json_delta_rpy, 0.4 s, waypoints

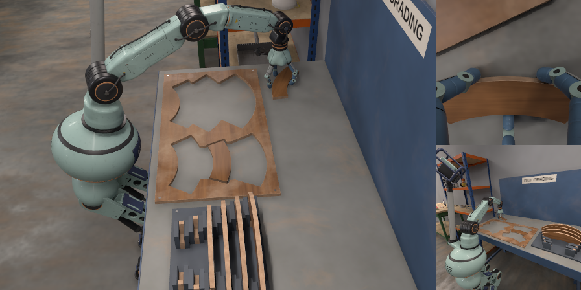R 616 187 14, 1 1 -100, 79 61 1, 84, tips 0 -49 146, 44 25 146, -44 25 146. Base. Camera 353 -1494 1115, 0 76 -65, 100 -4 -5

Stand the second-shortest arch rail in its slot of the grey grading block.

{"arm": {"position": {"x": -0.1, "y": -0.1, "z": 0.2}, "rotation": {"roll": 0.0, "pitch": 0.1, "yaw": -0.9}, "grip": 0.43, "thumb": {"thumb_x": 0.0, "thumb_y": 11.6, "thumb_z": -1.1}, "index": {"index_x": -14.2, "index_y": -7.3, "index_z": -1.3}, "middle": {"middle_x": 14.3, "middle_y": -8.8, "middle_z": -1.7}}, "base": {"forward": 0.0, "left": 0.1, "turn_left": 0.0}}
